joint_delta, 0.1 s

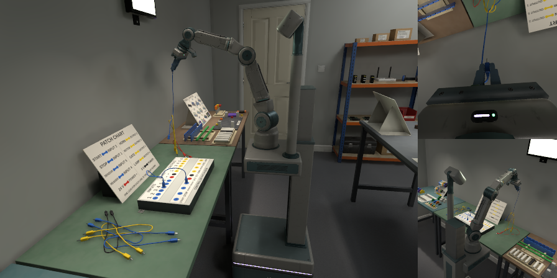R joints 29 15 38 61 -19 74 16, 628 -35 562, 56 -10 -83, 18 98 1, 11. Torso joints 520. Base. Camera 36 1477 639, 24 -92 -32, -97 -23 -5

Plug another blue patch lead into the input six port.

R480511498438486534492489 B500500500
